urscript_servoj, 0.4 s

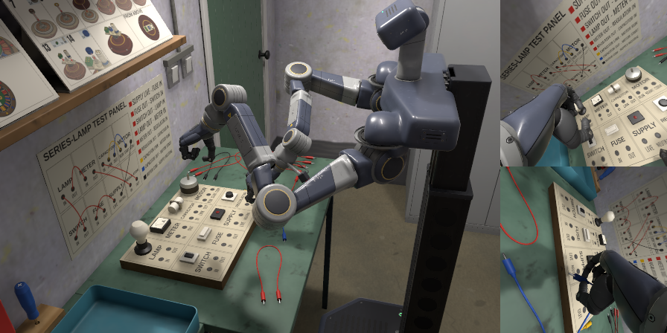R joints -2 98 -108 98 51 -67 63, 441 103 90, 23 -24 -94, 71 70 0, 0, tips 18 36 105, 20 57 108, 6 45 62, -10 42 56, -22 42 51. L joints 41 84 -51 89 57 -99 33, 569 228 283, 0 0 -100, -100 0 0, 10, tips 18 -30 106, 18 -65 107, 6 -43 75, -10 -40 66, -22 -39 60. Torso joints 575. Base. Camera 78 1194 874, 29 -82 -50, -95 -30 -5
servoj([-0.0406, 1.7036, -1.8903, 1.7021, 0.8988, -1.1723, 1.0994]) # right
rq_move(255) # right
set_thumb([0.018, 0.036, 0.105]) # right
set_index([0.020, 0.057, 0.108]) # right
set_middle([0.006, 0.045, 0.062]) # right
set_ring([-0.010, 0.042, 0.056]) # right
set_little([-0.022, 0.042, 0.051]) # right
servoj([0.7072, 1.4674, -0.8870, 1.5494, 0.9904, -1.7285, 0.5704]) # left
rq_move(230) # left
set_thumb([0.018, -0.030, 0.106]) # left
set_index([0.018, -0.065, 0.107]) # left
set_middle([0.006, -0.043, 0.075]) # left
set_ring([-0.010, -0.040, 0.066]) # left
set_little([-0.022, -0.039, 0.060]) # left
set_torso([0.575])
set_base([0.000, 0.000, 0.0000])

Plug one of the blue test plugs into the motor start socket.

servoj([0.0760, 1.7525, -1.9844, 1.6197, 0.8285, -0.8425, 0.6985]) # right
set_thumb([0.020, 0.049, 0.098]) # right
set_index([0.021, 0.043, 0.099]) # right
set_middle([0.006, 0.046, 0.062]) # right
rq_move(228) # left
set_thumb([0.017, -0.029, 0.107]) # left
set_index([0.018, -0.064, 0.107]) # left
set_middle([0.006, -0.043, 0.074]) # left
set_little([-0.021, -0.039, 0.060]) # left
